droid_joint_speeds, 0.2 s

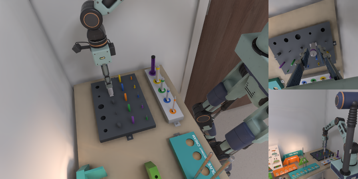R joints 15 55 15 74 -15 53 -8, 635 -68 87, 0 0 -100, 18 -98 0, 35. Torso joints 393. Base. Camera 538 466 608, -1 -67 -75, -99 9 -6

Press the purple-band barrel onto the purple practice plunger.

[-0.01, 0.12, -0.03, 0.00, -0.02, -0.12, 0.01, 0.75, 0.000, 0.000, 0.000, 0.00]
